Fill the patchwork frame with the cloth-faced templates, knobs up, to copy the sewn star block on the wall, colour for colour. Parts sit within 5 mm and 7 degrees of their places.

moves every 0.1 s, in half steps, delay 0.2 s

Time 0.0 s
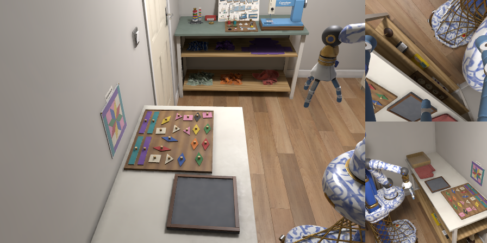C536 R630658502500600500520500402142t500418647i571541647m429541647e692579452

hold
B502498499
B506492495
B512483490
B519473485
B525465481
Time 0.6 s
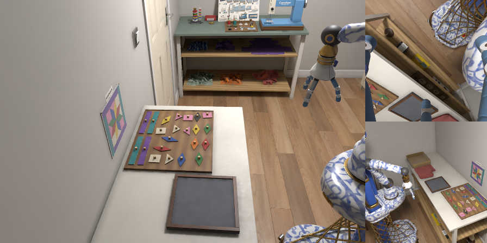C536 R629657504500600500519500402142t500418647i571541647m429541647e691579453

B529459477
B533454473
B536449470
B538445469
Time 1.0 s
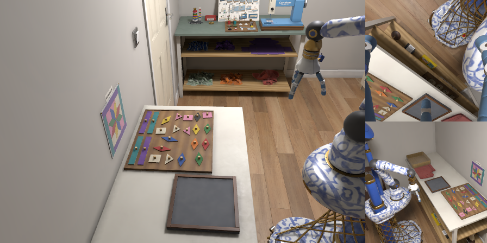C536 R619658520500600500514500401142t500418647i571541647m429541647e680579464

B539443468
B539443468
B539444469
B537447470
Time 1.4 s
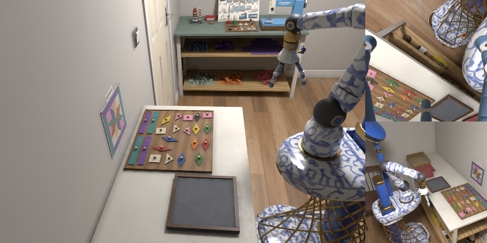C536 R605658548500600500503500400142t500418647i571541647m429541647e658579488

B534452472
B530457475
B526463479
B521471484
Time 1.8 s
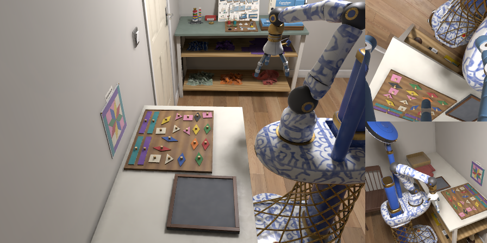C536 R597658569500600500496500400142t500418647i571541647m429541647e647579503

B515479488
B509488493
hold
hold
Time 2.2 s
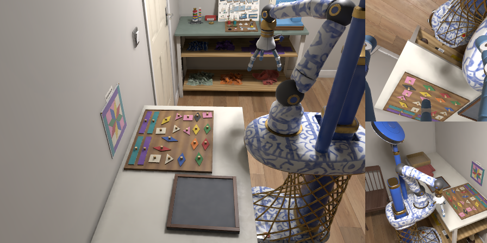C536 R593658583500600500491500400142t500418647i571541647m429541647e639579517

hold
hold
hold
hold
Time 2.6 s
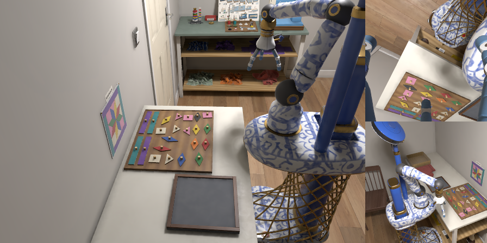C536 R593658582500600500491500400142t500418647i571541647m429541647e639579517

R494502498t500502500i499499500m501499500
R484506499t500507500i494497500m506497500
R470510495t500512500i490494500m510494500
R456516494500502500500t500511500i490495500m510495500
R442522492t500509500i491495500m509495500
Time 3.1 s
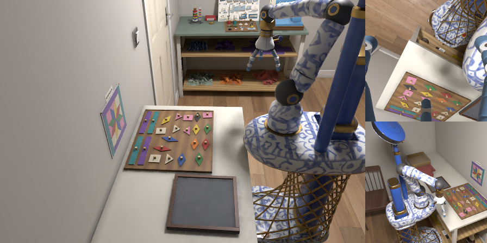C536 R592658582500600500491500400142t500421647i569540647m431540647e638579517

R428526491500502500500t500506500i491495500m509495500
R421528489t500505500i491494500m509494500
R419528489502504502500t500505500i491495500m509495500
R419528489t500506500i491495500m509495500
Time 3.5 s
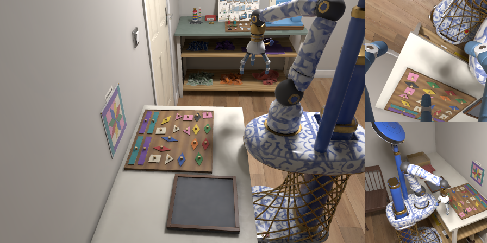C536 R578663580501600499490500401113t500435647i555532647m445532647e624574521

R419530487500502502500t500507500i491495500m509495500
R419528487500502502500t500508500i490494500m509494500e348492454
R419526489t500508500i490494500m510494500e338504443
R420528491502502502500t500508500i490494500m510494500
